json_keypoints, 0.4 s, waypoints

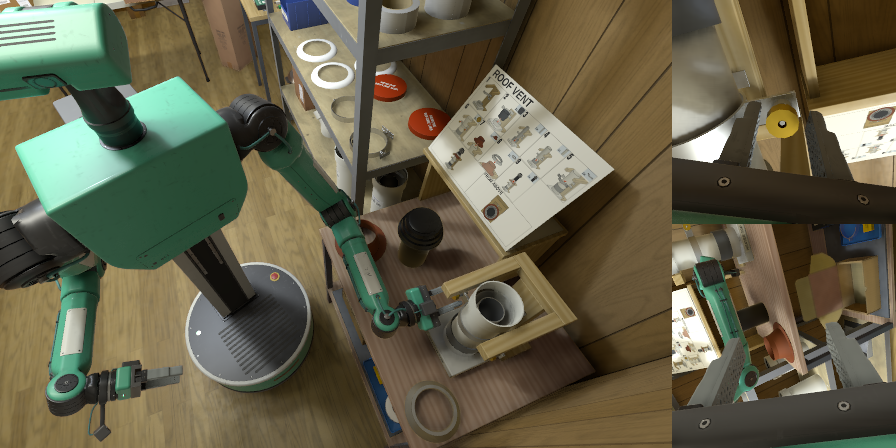R 286 -219 922, 38 81 -44, -22 -38 -90, 68. L 598 455 913, 34 94 0, -86 31 40, 38. Base. Camera 665 -17 1813, -43 35 -83, 65 76 -1
{"right": {"points": [240.2, -317.0, 974.6, 295.8, -202.5, 961.9, 276.6, -236.1, 882.4]}, "left": {"points": [557.3, 342.4, 913.3, 573.1, 464.3, 925.1, 623.3, 446.1, 901.9]}, "base": [0.0, 0.0, 0.000]}

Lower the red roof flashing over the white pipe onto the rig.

{"right": {"points": [239.7, -316.7, 975.0, 295.3, -202.2, 962.2, 276.6, -236.1, 882.8]}, "left": {"points": [544.3, 315.8, 911.3, 560.1, 437.7, 922.9, 610.3, 419.5, 899.7]}, "base": [-0.1, 0.0, -0.001]}
